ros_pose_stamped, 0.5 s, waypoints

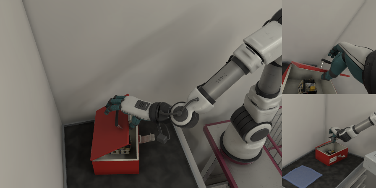R 779 -139 199, 48 -35 -81, 65 -48 59, 72, tips 15 3 124, 21 90 125, 4 89 126, -12 90 122. Camera 842 441 905, -17 -68 -71, -97 23 1
pose: {position: {x: 0.7786, y: -0.1394, z: 0.1987}, orientation: {x: 0.848, y: 0.430, z: 0.140, w: 0.276}}
gripper: {position: 0.0716}
thumb: {thumb_x: 0.0148, thumb_y: 0.0029, thumb_z: 0.1245}
index: {index_x: 0.0210, index_y: 0.0895, index_z: 0.1254}
middle: {middle_x: 0.0041, middle_y: 0.0894, middle_z: 0.1255}
ring: {ring_x: -0.0123, ring_y: 0.0900, ring_z: 0.1216}

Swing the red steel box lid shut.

pose: {position: {x: 0.7456, y: -0.1344, z: 0.1476}, orientation: {x: 0.841, y: 0.395, z: 0.140, w: 0.342}}
gripper: {position: 0.0696}
thumb: {thumb_x: 0.0148, thumb_y: 0.0050, thumb_z: 0.1245}
index: {index_x: 0.0209, index_y: 0.0897, index_z: 0.1254}
middle: {middle_x: 0.0041, middle_y: 0.0895, middle_z: 0.1260}
ring: {ring_x: -0.0127, ring_y: 0.0899, ring_z: 0.1216}
